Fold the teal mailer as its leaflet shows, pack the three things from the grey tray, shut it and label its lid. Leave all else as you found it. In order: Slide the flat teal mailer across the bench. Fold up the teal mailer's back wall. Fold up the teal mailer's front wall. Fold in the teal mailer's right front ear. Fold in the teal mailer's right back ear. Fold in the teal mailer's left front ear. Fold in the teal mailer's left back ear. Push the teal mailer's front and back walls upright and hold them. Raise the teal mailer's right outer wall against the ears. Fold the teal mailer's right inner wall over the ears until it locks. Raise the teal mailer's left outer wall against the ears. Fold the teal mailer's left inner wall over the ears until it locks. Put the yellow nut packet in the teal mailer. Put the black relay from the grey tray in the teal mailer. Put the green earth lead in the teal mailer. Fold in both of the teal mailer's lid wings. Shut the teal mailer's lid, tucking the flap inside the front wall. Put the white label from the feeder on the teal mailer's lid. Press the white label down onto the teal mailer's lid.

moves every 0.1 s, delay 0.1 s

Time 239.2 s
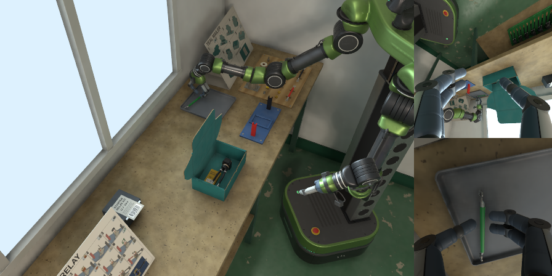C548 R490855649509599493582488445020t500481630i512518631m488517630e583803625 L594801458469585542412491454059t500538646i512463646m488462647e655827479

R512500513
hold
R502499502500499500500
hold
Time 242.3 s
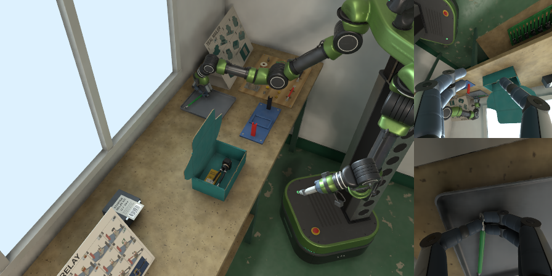C548 R494860655509599495585489449000t500491626i512508629m488509630e587806627 L594801458469585542412491454059t500538646i512463646m488462647e655827479

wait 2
R503500500
R503496500
R503493500
R502489501t500504499i500496498m500495498
R501487501t500502499m500496498
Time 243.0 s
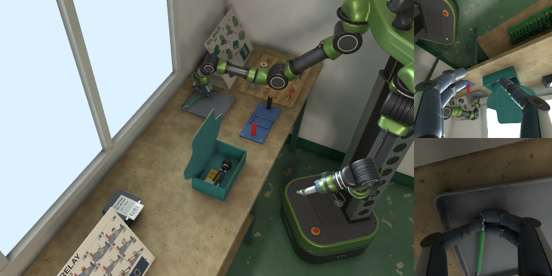C548 R494860655510599494585489449000t500491626i512508630m488509630e587806627 L594801458470585542412491454059t500538646i512463646m488462647e655827479

R501487501t500503499
R501487500m500495498
R501487501t500504498
R501490500
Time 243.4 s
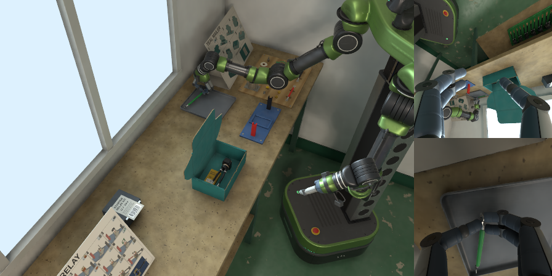C548 R494856655510599494585489449000t500490627i512507630m488508630e587806627 L594801458469585542412491454059t500538646i512463646m488462647e655827479

hold
hold
hold
hold
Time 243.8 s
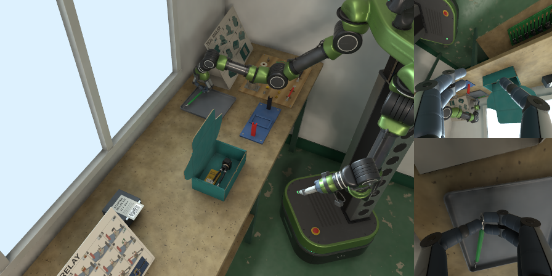C548 R494853655510599494585489449000t500490627i512507630m488508630e587805627 L594801458469585542412491454059t500538646i512463646m488462647e655827479

R510499496500507500500
R519499492499513501500
R526500488499517501500
R528499487500518501500
R528499487500518500500t500505497i500497499
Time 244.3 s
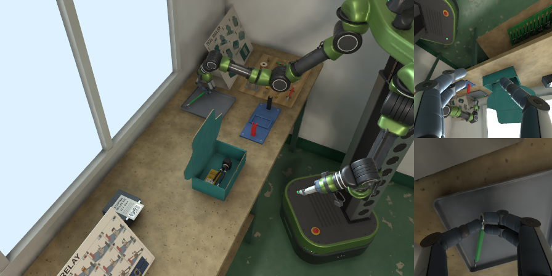C548 R499853653508599492578489439000t500490627i512507630m488508630e591810625 L594801458470585542412491454059t500538646i512463646m488462647e655827479

R527499487500518500500
R527500487499518500500
R527500487499518501500t500505497
R527500486499518501500i500496498
